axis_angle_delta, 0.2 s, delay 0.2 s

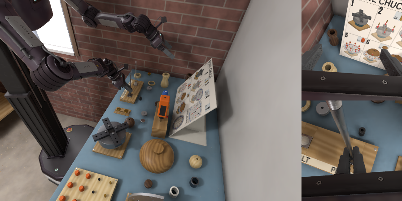R 489 -24 63, 61 3 -79, 7 -100 2, 5. L 713 17 297, 77 -6 -63, -8 -100 0, 110. Base. Camera 484 -788 680, 13 73 -67, 99 -11 8

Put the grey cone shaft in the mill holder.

right position: -0.3 0.0 -0.3; rotation: 0.42 -0.91 -0.01 3.4; gripper: 0.0
left position: 0.0 0.0 0.0
base: 0.0 0.0 0.0
